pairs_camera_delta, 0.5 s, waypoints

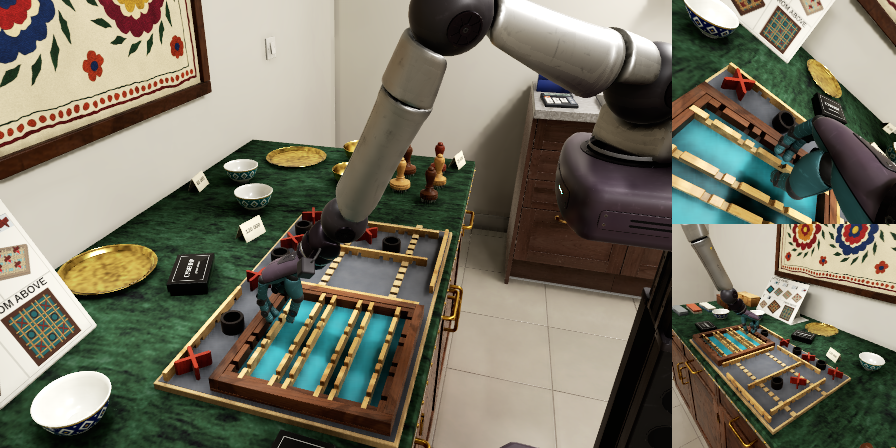R -99 167 937, 0 89 46, -95 -15 29, 20, tips 15 32 125, 25 69 127, 7 65 127, -10 40 65, -22 39 59. Base. Camera 643, -1 -89 -46

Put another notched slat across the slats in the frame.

position x=+70 y=-65 z=+91 rotation rx=-0.2 ry=+29.4 rz=+14.9 grip=-6 thumb thumb_x=+0 thumb_y=+0 thumb_z=+0 index index_x=-1 index_y=-8 index_z=-2 middle middle_x=-1 middle_y=-4 middle_z=-2 ring ring_x=+0 ring_y=+0 ring_z=+1 little little_x=+0 little_y=+1 little_z=+0 | base forward=+0 left=+0 turn_left=+0.0
